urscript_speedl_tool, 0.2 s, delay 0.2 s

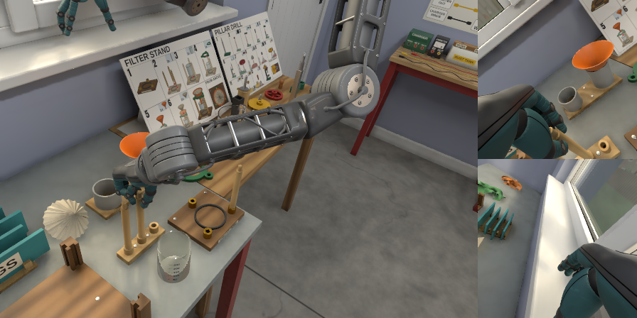R -344 353 915, 0 100 0, -81 0 -58, 96, tips 15 -12 123, 21 106 124, 4 106 125, -13 107 122. L -134 551 511, 0 100 -1, 80 -1 -60, 9, tips 15 -35 124, 24 -59 126, 6 -58 125, -10 -40 62. Base. Camera 1489, 9 62 78, 99 -14 0

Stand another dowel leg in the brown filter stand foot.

speedl(in_tool([0.000, 0.000, 0.000, 0.00, 0.00, 0.00]), a=5) # right
rq_move(0) # right
set_thumb([0.000, 0.000, 0.000]) # right
set_index([0.000, 0.000, 0.000]) # right
set_middle([0.000, 0.000, 0.000]) # right
set_ring([0.000, 0.000, 0.000]) # right
speedl(in_tool([0.000, 0.000, -0.014, 0.00, 0.00, 0.00]), a=5) # left
rq_move(255) # left
set_thumb([0.000, 0.000, 0.000]) # left
set_index([0.000, 0.000, 0.000]) # left
set_middle([0.000, 0.000, 0.000]) # left
set_ring([0.000, -0.005, -0.009]) # left
set_base([0.000, 0.000, 0.00])
